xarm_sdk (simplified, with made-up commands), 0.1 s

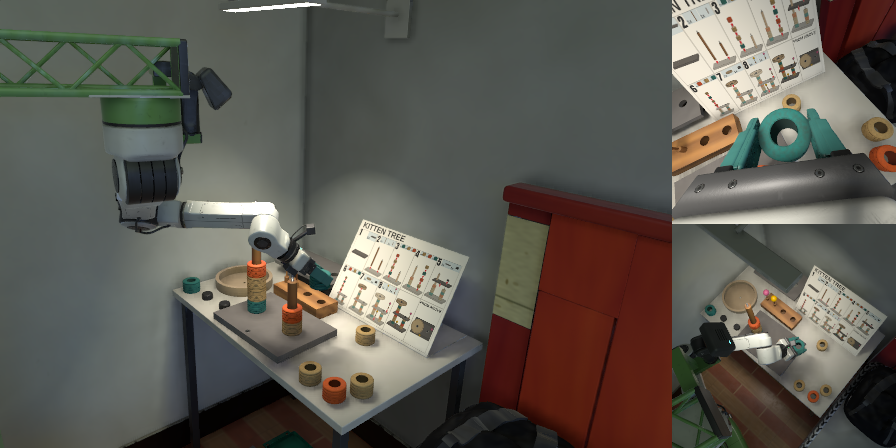R 785 180 959, 77 1 -64, 1 -100 0, 60. Base. Camera 283 -1019 1541, 39 87 -31, 92 -40 4
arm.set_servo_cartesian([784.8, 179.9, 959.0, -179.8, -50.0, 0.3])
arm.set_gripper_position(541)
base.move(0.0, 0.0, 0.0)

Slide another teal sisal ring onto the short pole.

arm.set_servo_cartesian([755.5, 222.6, 984.6, -179.8, -50.0, 3.8])
arm.set_gripper_position(470)
base.move(0.1, 0.2, 0.0)
